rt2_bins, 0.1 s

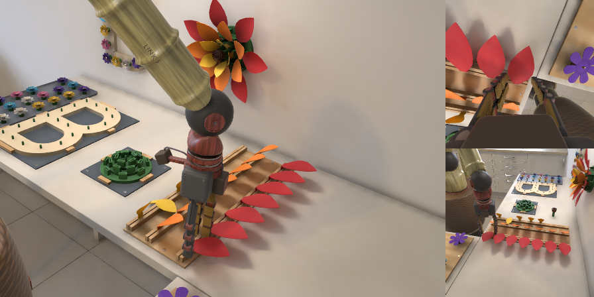R 470 -239 50, -7 2 -100, -86 -52 5, 57. Base. Camera 53 -737 647, 59 62 -51, 74 -66 6

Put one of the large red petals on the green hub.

0 128 128 127 128 128 128 145 128 128 128
